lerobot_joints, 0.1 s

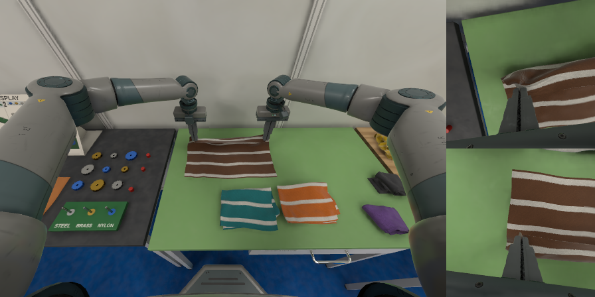R joints 87 30 -99 78 -91 79 47, 709 -207 906, 0 0 -100, -1 100 0, 3. L joints 90 23 -104 77 92 -76 54, 706 138 906, 1 0 -100, 0 -100 0, 3. Torso joints 743. Base. Head 0 48. Camera 137 0 1466, 67 0 -75, 0 -100 0
{"right_j1.pos": 86.6, "right_j2.pos": 30.5, "right_j3.pos": -98.5, "right_j4.pos": 77.7, "right_j5.pos": -91.0, "right_j6.pos": 79.1, "right_j7.pos": 47.0, "right_grip.pos": 2, "left_j1.pos": 89.6, "left_j2.pos": 23.5, "left_j3.pos": -104.1, "left_j4.pos": 77.4, "left_j5.pos": 91.8, "left_j6.pos": -75.6, "left_j7.pos": 54.1, "left_grip.pos": 2, "t1.pos": 743.3, "forward.pos": 0.0, "left.pos": 0.0, "turn_left.pos": 0.0, "pan.pos": 0.1, "tilt.pos": 48.0}

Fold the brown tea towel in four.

{"right_j1.pos": 86.3, "right_j2.pos": 32.6, "right_j3.pos": -98.8, "right_j4.pos": 83.1, "right_j5.pos": -92.0, "right_j6.pos": 78.7, "right_j7.pos": 50.4, "right_grip.pos": 0, "left_j1.pos": 89.4, "left_j2.pos": 25.0, "left_j3.pos": -104.3, "left_j4.pos": 82.1, "left_j5.pos": 91.1, "left_j6.pos": -75.5, "left_j7.pos": 57.2, "left_grip.pos": 0, "t1.pos": 743.3, "forward.pos": 0.0, "left.pos": 0.1, "turn_left.pos": 0.0, "pan.pos": 0.1, "tilt.pos": 48.0}
